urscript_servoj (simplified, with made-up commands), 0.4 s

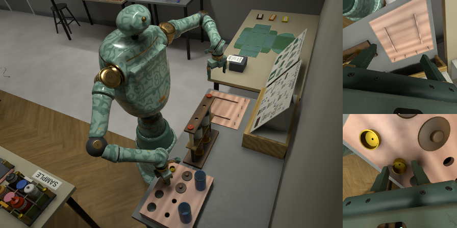R joints 45 59 -77 98 -142 75 136, 377 -338 85, 0 0 -100, 92 -40 0, 51. L joints 65 81 -73 130 111 -102 -128, 328 347 296, 0 0 -100, 49 87 0, 100. Torso joints 398. Base. Camera 866 -772 1234, -46 53 -72, 82 56 -11
right: servoj([0.7813, 1.0229, -1.3476, 1.7028, -2.4774, 1.3168, 2.3712])
right: rq_move(137)
left: servoj([1.1354, 1.4058, -1.2656, 2.2703, 1.9296, -1.7768, -2.2357])
left: rq_move(22)
set_torso([0.398])
set_base([0.000, 0.000, 0.0000])

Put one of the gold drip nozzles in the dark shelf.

right: servoj([0.7603, 1.0020, -1.3472, 1.6641, -2.4801, 1.2867, 2.3711])
set_base([0.000, 0.000, 0.0004])
